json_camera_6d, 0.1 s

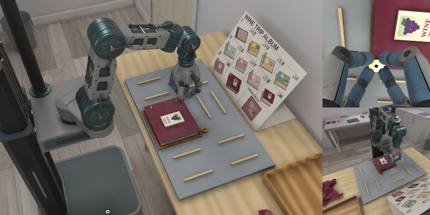R 90 -54 1384, 1 67 74, -94 -25 23, 18, tips 0 -18 157, 18 0 157, 0 18 157, -18 0 157. Base. Camera 1111, 0 -67 -74
{"arm": {"position": [0.090, -0.054, 1.384], "rotation": [-0.342, 0.701, -0.626, -0.940, -0.249, 0.234], "gripper": 0.018, "thumb": [0.000, -0.018, 0.157], "index": [0.018, 0.000, 0.157], "middle": [0.000, 0.018, 0.157], "ring": [-0.018, 0.000, 0.157]}, "base": [0.000, 0.000, 0.000]}

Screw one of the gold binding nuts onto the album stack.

{"arm": {"position": [0.070, -0.066, 1.394], "rotation": [-0.002, 0.744, -0.668, -1.000, 0.000, 0.003], "gripper": 0.003, "thumb": [0.000, -0.006, 0.150], "index": [-0.003, 0.000, 0.145], "middle": [0.000, -0.002, 0.145], "ring": [0.003, 0.000, 0.145]}, "base": [0.000, 0.000, 0.000]}
